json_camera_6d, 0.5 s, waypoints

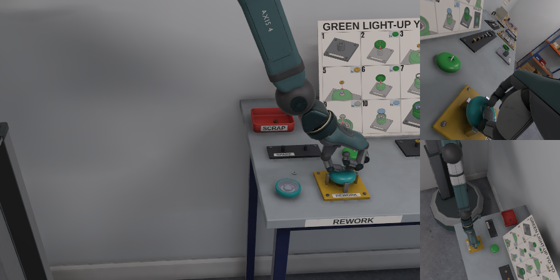R 293 72 977, 8 84 54, 100 -8 -3, 1, tips 18 34 105, 19 57 107, 7 45 63. Camera 627, -2 -85 -53
{"arm": {"position": [0.293, 0.072, 0.977], "rotation": [-0.018, -0.536, 0.844, 0.996, -0.080, -0.030], "gripper": 0.001, "thumb": [0.018, 0.034, 0.105], "index": [0.019, 0.057, 0.107], "middle": [0.007, 0.045, 0.063]}}

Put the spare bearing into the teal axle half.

{"arm": {"position": [0.293, 0.078, 0.981], "rotation": [-0.018, -0.533, 0.846, 0.997, -0.071, -0.023], "gripper": 0.000, "thumb": [0.021, 0.059, 0.090], "index": [0.024, 0.034, 0.091], "middle": [0.007, 0.045, 0.063]}}
